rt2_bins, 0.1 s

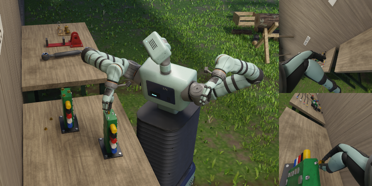R 569 -72 258, 0 0 -100, 99 11 0, 2, tips 13 29 105, 13 50 105, 5 38 53. L 422 361 400, 33 0 -94, -94 0 -33, 81, tips 13 11 103, 20 -88 105, 5 -90 105. Base. Camera 1647 737 1157, -74 -44 -51, -53 85 4

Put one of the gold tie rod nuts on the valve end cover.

0 128 128 128 128 128 128 254 128 128 128 128 128 128 128 128 128 128 128 128 128 128 128 0 128 128 128 128 128 128 128 128 128 128 121 133
